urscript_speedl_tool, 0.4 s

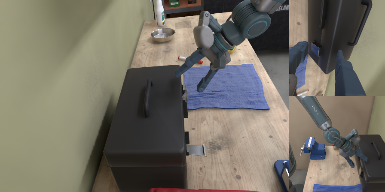R 59 398 626, -75 65 13, -64 -76 12, 76. Camera 602, -9 60 80, 99 14 0

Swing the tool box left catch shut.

speedl(in_tool([0.164, -0.155, -0.071, 0.03, 0.03, -0.03]), a=5)
rq_move(254)
